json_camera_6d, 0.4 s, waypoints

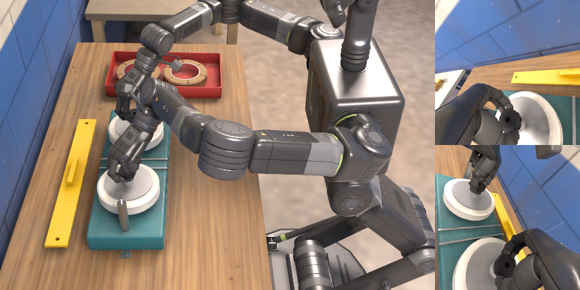R -235 -88 1409, -4 74 67, -71 46 -54, 34, tips 15 20 124, 24 69 125, 6 70 125, -10 43 56, -22 42 51. L -229 66 1245, -4 73 68, 70 -46 54, 34, tips 15 -21 124, 23 -70 126, 6 -71 125, -10 -42 56, -22 -42 51. Base. Camera 1851, 4 -73 -68
{"right": {"position": [-0.235, -0.088, 1.409], "rotation": [0.706, 0.496, -0.506, -0.708, 0.458, -0.538], "gripper": 0.034, "thumb": [0.015, 0.020, 0.124], "index": [0.024, 0.069, 0.125], "middle": [0.006, 0.070, 0.125], "ring": [-0.010, 0.043, 0.056], "little": [-0.022, 0.042, 0.051]}, "left": {"position": [-0.229, 0.066, 1.245], "rotation": [-0.708, -0.497, 0.501, 0.705, -0.462, 0.538], "gripper": 0.034, "thumb": [0.015, -0.021, 0.124], "index": [0.023, -0.070, 0.126], "middle": [0.006, -0.071, 0.125], "ring": [-0.010, -0.042, 0.056], "little": [-0.022, -0.042, 0.051]}, "base": [0.000, 0.000, 0.000]}

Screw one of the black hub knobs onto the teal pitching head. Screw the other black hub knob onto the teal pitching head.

{"right": {"position": [-0.237, -0.085, 1.411], "rotation": [0.705, 0.495, -0.507, -0.708, 0.460, -0.536], "gripper": 0.019, "thumb": [0.018, 0.044, 0.118], "index": [0.022, 0.058, 0.122], "middle": [0.006, 0.058, 0.122], "ring": [-0.010, 0.043, 0.056], "little": [-0.022, 0.042, 0.051]}, "left": {"position": [-0.230, 0.067, 1.246], "rotation": [-0.708, -0.498, 0.501, 0.705, -0.462, 0.537], "gripper": 0.020, "thumb": [0.017, -0.047, 0.117], "index": [0.022, -0.056, 0.122], "middle": [0.005, -0.060, 0.122], "ring": [-0.010, -0.042, 0.056], "little": [-0.022, -0.042, 0.051]}, "base": [0.000, 0.000, 0.000]}
